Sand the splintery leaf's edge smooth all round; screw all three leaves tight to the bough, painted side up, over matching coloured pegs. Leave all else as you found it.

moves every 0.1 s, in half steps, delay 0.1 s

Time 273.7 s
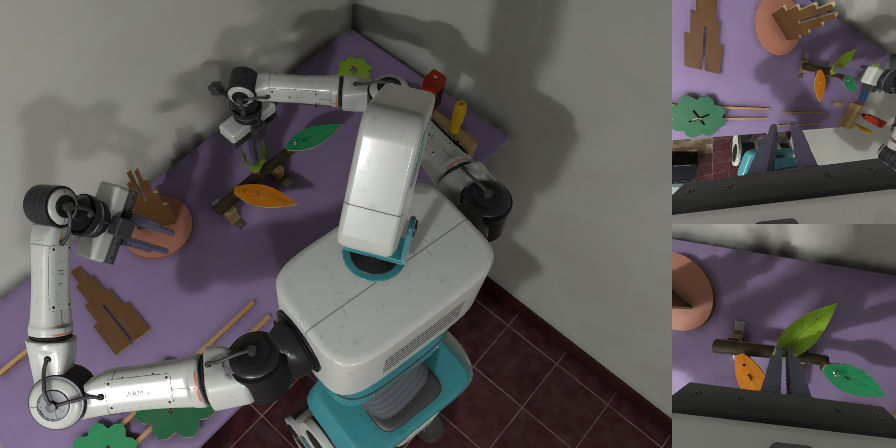C561 R459834479500600500567500574008e533764468 L429781395545586523528461588024e402765317

R500500500
R500498500
R502498499
hold
R502502499
R502504499
hold
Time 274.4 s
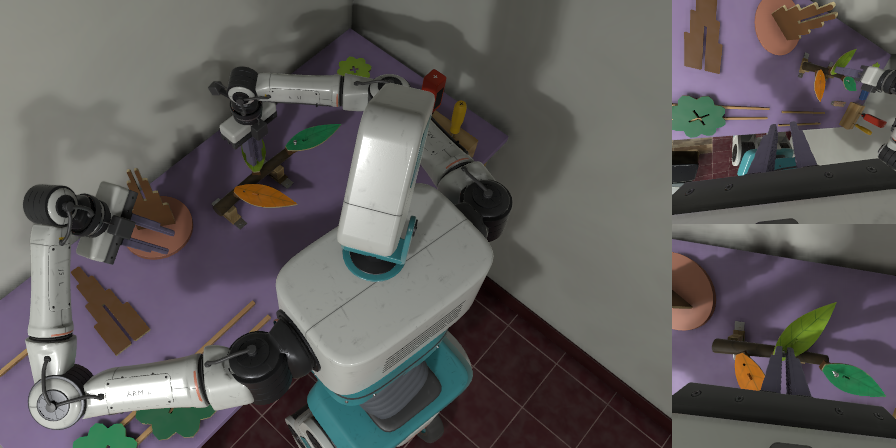C561 R459834479500600501567500574008e534764468 L429781395545586523528461588024e402765317

hold
R500500497
R500498497
R502498499
R501498502
R501500502
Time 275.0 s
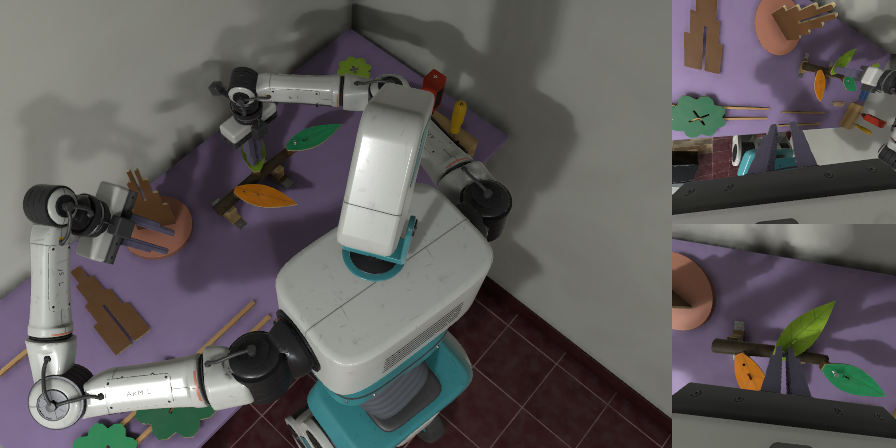C561 R459834479500600501567500574008e534764468 L429781395545586523528461588024e402765317

R500504500
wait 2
R500500500
R500498500
R499498498
R495498496
R496502498
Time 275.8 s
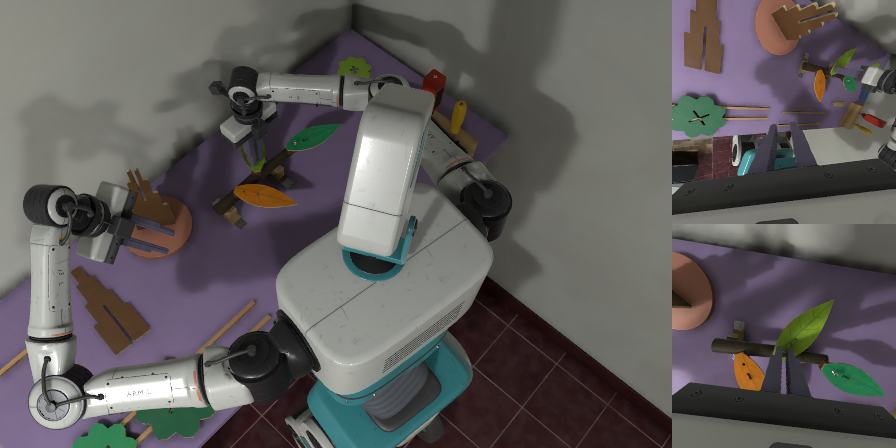C561 R459834479500600500567500574008e534764468 L429781395545586523528461588024e402765317

R499504498
R502504499
hold
hold
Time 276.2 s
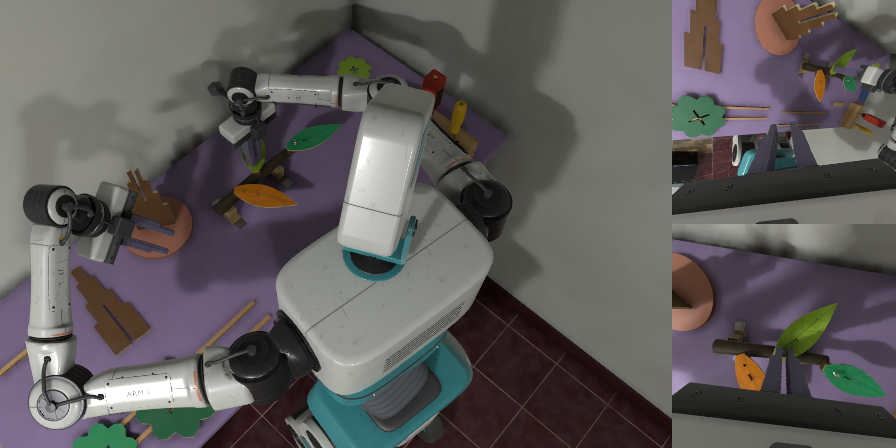C561 R459834479500600501567500574008e533764468 L429780395545586523528461588024e402765317

R500500497
R502498499
R500498500
R500498503
R500502503
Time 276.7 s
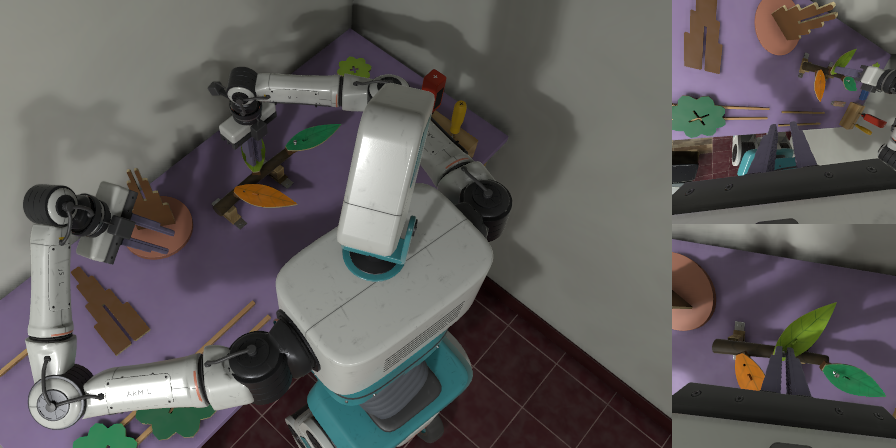C561 R459834479500600500567500574008e533764468 L429781395545586523528461588024e402765317

R500504503
hold
hold
hold
R500504500
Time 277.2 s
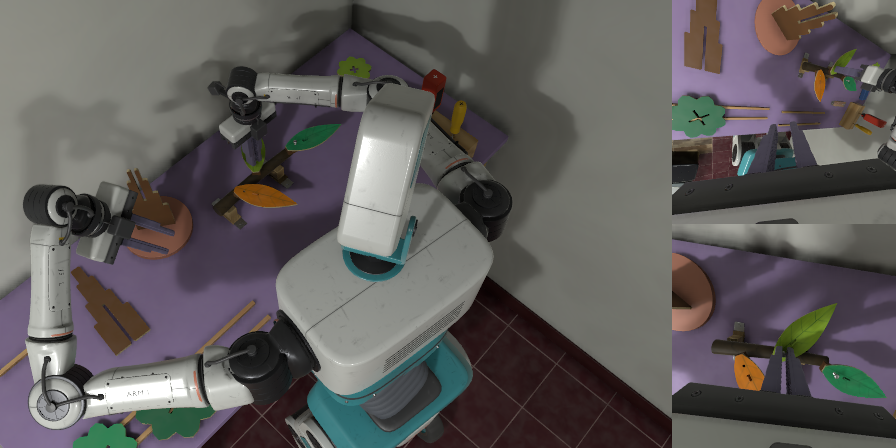C561 R459834479500600500567500574008e533764468 L429780395545586523528461588024e402765317

R500506500500500500512
hold
hold
hold
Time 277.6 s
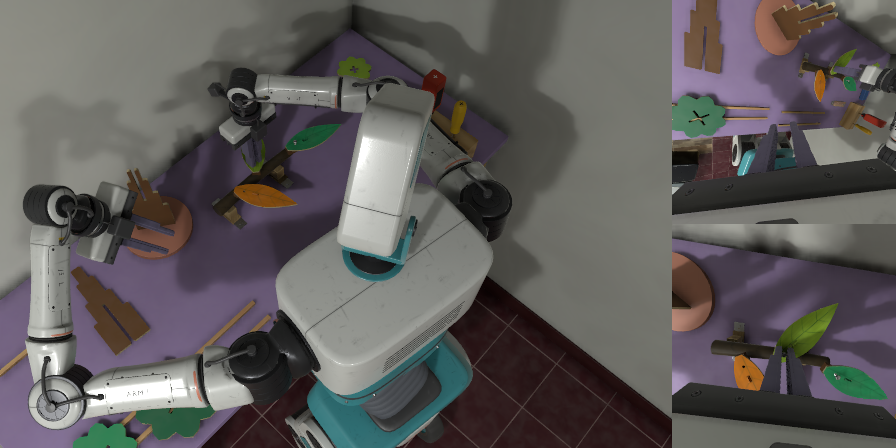C561 R459835479500600500567500574019e533764468 L429781395545586523528461588024e402765317

R500498503
R498486501
R499474498
R502466499
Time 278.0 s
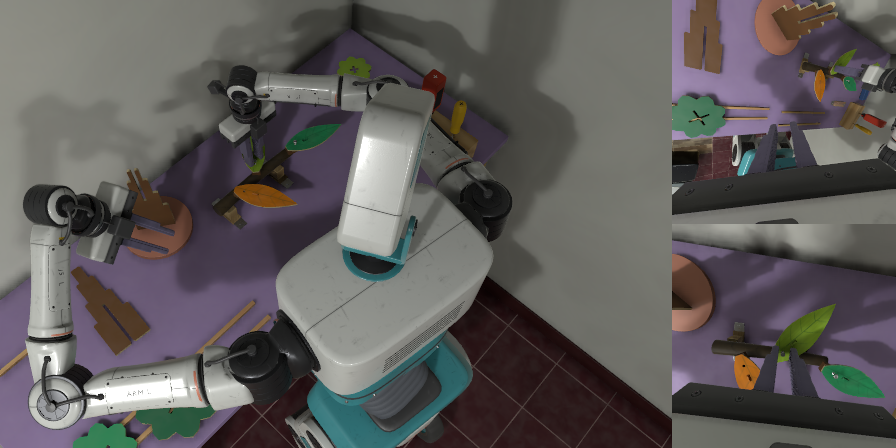C561 R459833479500600500567500574020e533764468 L429781395545586523528461588024e402765317

R500468500
R500480500
hold
hold
